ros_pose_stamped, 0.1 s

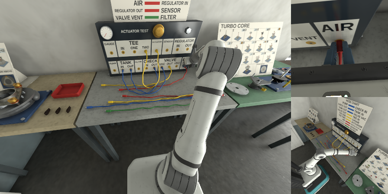R 728 -299 904, 71 0 -71, 1 -100 1, 12. Base. Camera 6 139 1278, 72 -10 -69, -14 -99 0
pose: {position: {x: 0.7276, y: -0.2990, z: 0.9042}, orientation: {x: 0.924, y: 0.008, z: 0.382, w: 0.002}}
gripper: {position: 0.0123}
base: {forward: 0.0000, left: 0.0000, turn_left: 0.000}

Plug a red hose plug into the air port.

pose: {position: {x: 0.7260, y: -0.2988, z: 0.9045}, orientation: {x: 0.924, y: 0.007, z: 0.382, w: 0.000}}
gripper: {position: 0.0003}
base: {forward: -0.0002, left: 0.0000, turn_left: 0.000}
